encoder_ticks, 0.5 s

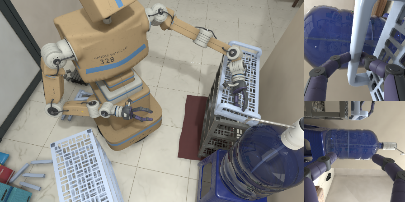R joints 16 28 -56 112 10 -5 20, 420 -2 665, 67 74 0, 0 0 100, 60, tips 0 -38 146, 0 38 146. L joints 58 45 -26 54 -47 17 49, 669 378 725, 79 -56 -27, -33 -2 -94, 8, tips 0 13 145, 0 -12 146. Torso joints 234. Camera 872 -267 1588, -47 29 -83, 54 84 -1
2234,2366,1409,3320,2161,1990,2281,60,0,-38,146,0,38,146,2709,2561,1755,2660,1510,2242,2607,8,0,13,145,0,-12,146,234

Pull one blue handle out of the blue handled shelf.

2234,2366,1408,3320,2160,1991,2281,60,0,-39,147,0,38,146,2711,2568,1742,2668,1484,2273,2591,0,0,-9,133,0,19,128,234
